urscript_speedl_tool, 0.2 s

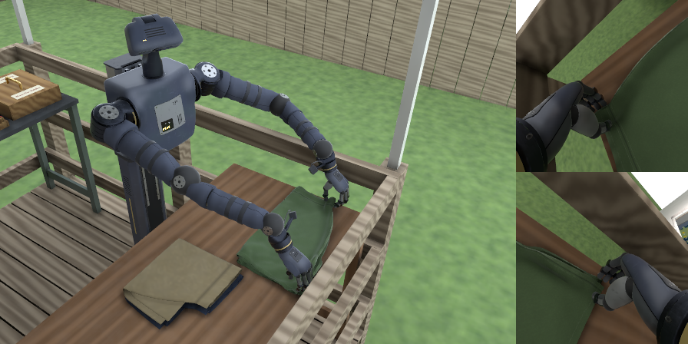R 145 1175 1030, -5 100 4, 84 6 -54, 30, tips 15 24 124, 21 69 125, 4 69 125, -12 70 121, -28 71 109. L 305 1182 1432, -15 98 9, -83 -18 53, 30, tips 15 -24 124, 21 -69 125, 4 -69 125, -12 -70 122, -28 -72 109. Base. Camera 1224, 1 59 81, 100 -2 0

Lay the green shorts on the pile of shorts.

speedl(in_tool([0.006, 0.031, -0.004, -0.16, -0.01, 0.00]), a=5) # right
rq_move(175) # right
set_thumb([0.000, 0.000, 0.000]) # right
set_index([0.000, 0.000, 0.000]) # right
set_middle([0.000, 0.000, 0.000]) # right
set_ring([0.000, 0.000, 0.000]) # right
set_little([0.000, 0.000, 0.000]) # right
speedl(in_tool([0.002, -0.045, -0.017, 0.11, 0.03, 0.05]), a=5) # left
rq_move(175) # left
set_thumb([0.000, 0.000, 0.000]) # left
set_index([0.000, 0.000, 0.000]) # left
set_middle([0.000, 0.000, 0.000]) # left
set_ring([0.000, 0.000, 0.000]) # left
set_little([0.000, 0.000, 0.000]) # left
set_base([0.000, 0.000, 0.00])
